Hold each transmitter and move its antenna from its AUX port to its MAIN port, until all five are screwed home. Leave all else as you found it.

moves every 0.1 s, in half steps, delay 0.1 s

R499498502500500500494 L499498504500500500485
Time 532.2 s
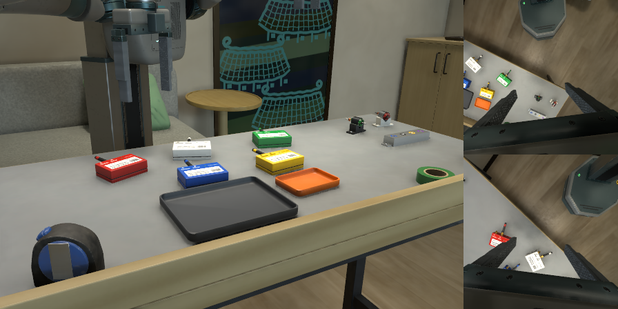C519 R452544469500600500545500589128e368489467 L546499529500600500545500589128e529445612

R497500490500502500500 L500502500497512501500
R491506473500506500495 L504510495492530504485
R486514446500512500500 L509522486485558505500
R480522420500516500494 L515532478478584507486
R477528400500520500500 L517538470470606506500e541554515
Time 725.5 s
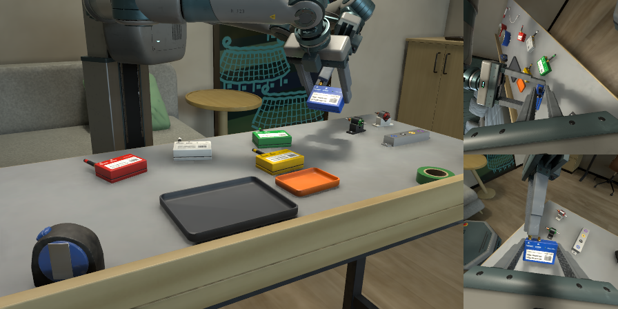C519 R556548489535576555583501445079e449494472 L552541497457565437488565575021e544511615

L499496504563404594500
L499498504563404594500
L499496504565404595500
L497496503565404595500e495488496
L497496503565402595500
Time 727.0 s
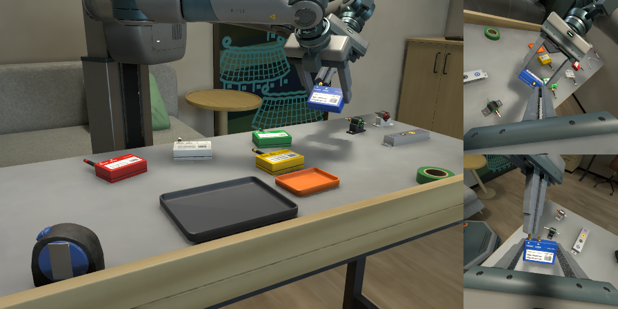C519 R556548489535576555583501445079e449494472 L552541497456564437416446503006e545508616

L499498504438592409500
L499498504435596405500
L499496504433598405500
L499498504434598403500
L497498503434598403500
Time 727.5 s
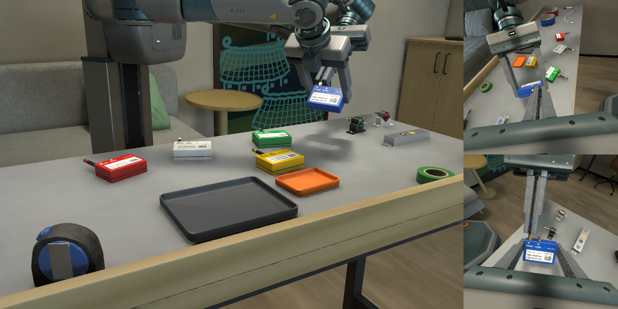C519 R556548489535576555583501445079e449494472 L552541497457564437426515566006e545509616

L496496505434598403500
L496496505434600403500e493498489
L496496505434600403500
L496498505435600404500
L496498505435598405500
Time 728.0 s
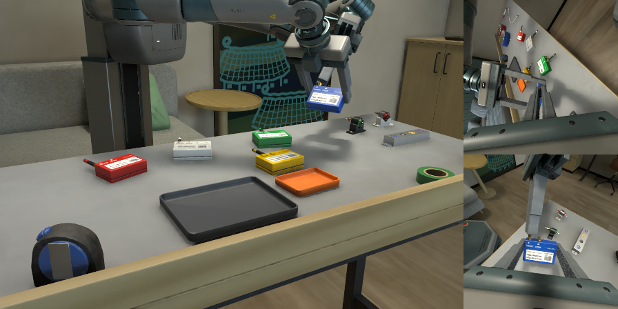C519 R556549489535576555584501445079e449494472 L552541497457564437508573568006e544511616

L498498506435598405500
L498498506434600403500
L498498506434600403500e495496492
L498498506434600403500
L498498506435598404500
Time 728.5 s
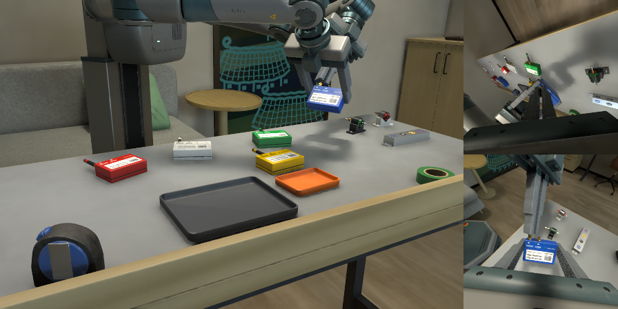C519 R556549489535576555583502445079e449494472 L552541496457564437581558503006e544512615

L498498506435598404500
L498500506435598404500
L498500506434598403500
L500500506434598403500
L500498506434598403500
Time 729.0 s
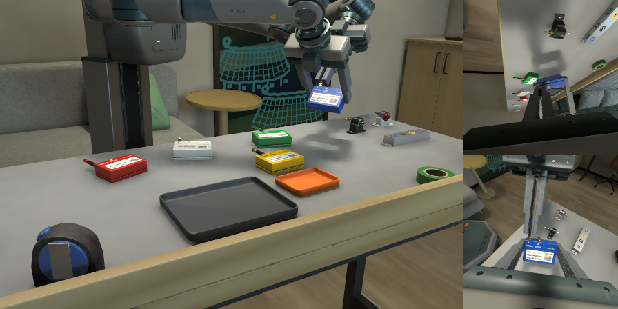C519 R556549489535576555583501445079e449494472 L552541496457564437575486435006e543512615

L500498506435598404500e495494492
L500498506435598404500
L500498504434598403500
L500498504434598403500
L500498504438594409500
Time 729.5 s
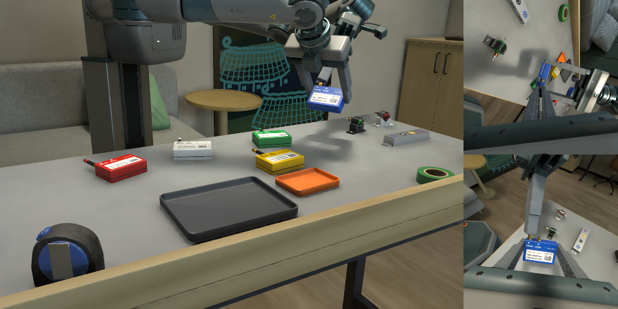C519 R556549489535576555583501445079e449494472 L552541497457564437494428431006e543513615

L500498504455568432500
L500498504472540460500
hold
hold
hold
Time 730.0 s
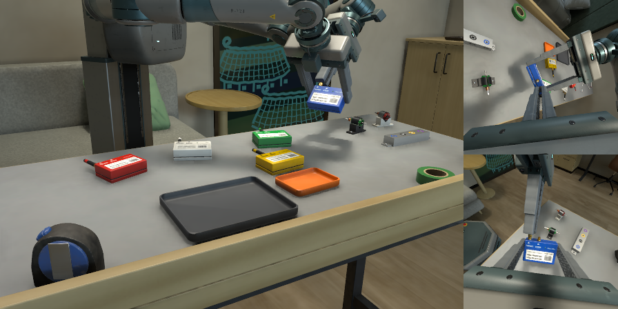C519 R556548489535576555583501444079e449494472 L552541497456564437446425461006e542514614

hold
L499498504500498500515
hold
hold
hold
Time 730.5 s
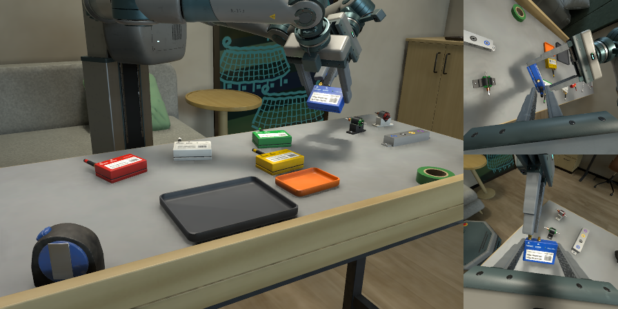C519 R556548489535576555583501445079e449494472 L552541497457564437446425461021e543514614

L497496503504496506500
L497496503521472529500
L497496503539442557500e499488491
L497498503554420578500
L498498506561410589500
L499498504562406591500
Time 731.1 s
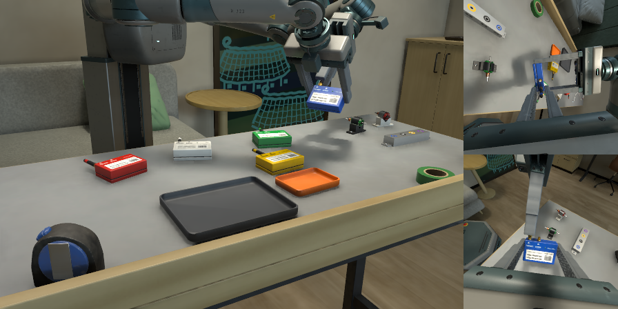C519 R556548489535576555583501445079e449494472 L552541496456564437476424439021e543513614

L499498504563404594500
L499498504563404594500e500492496
L499496504565404595500
L499496504565404595500
L498496506565404595500
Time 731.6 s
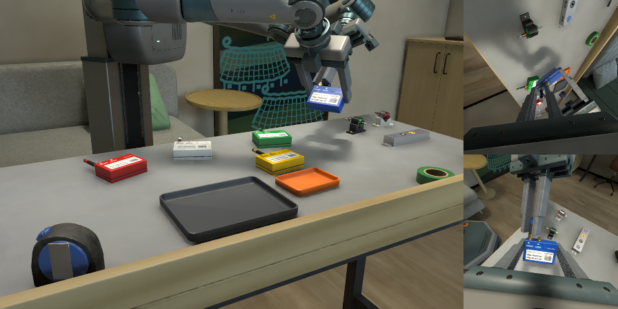C519 R556548489535576555583501445079e449494472 L552542496456564437560469427021e543513615

L498498506565404595500
L498498506565404595500
L499498504565404595500e497490497
L497498503565404595500
L499496504565404595500
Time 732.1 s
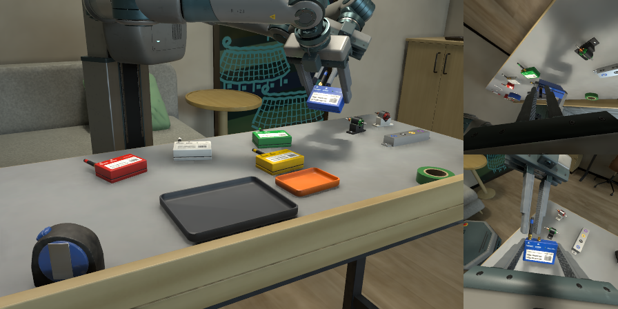C519 R556548489535576555583501445079e449494472 L552542497456564437586549491021e543512615

L499498504565404595500
L499496504563404594500
L497496503563404594500
L497496503563404594500e500490496
L499498504565404595500
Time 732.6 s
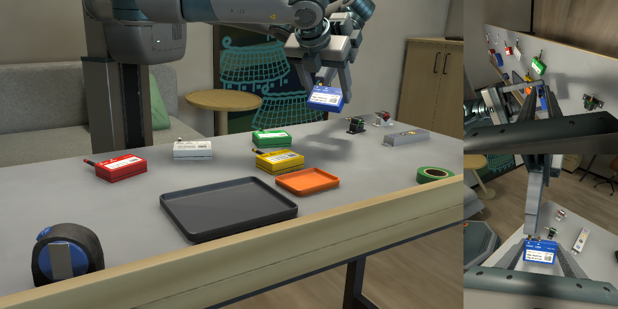C519 R556548489535576555583501445079e449494472 L552541497457564437533577555021e544511615

L499498504565404595500
L498498506565404595500
L496496505565404595500
L498496506563404594500
L499496504563404594500e500490496
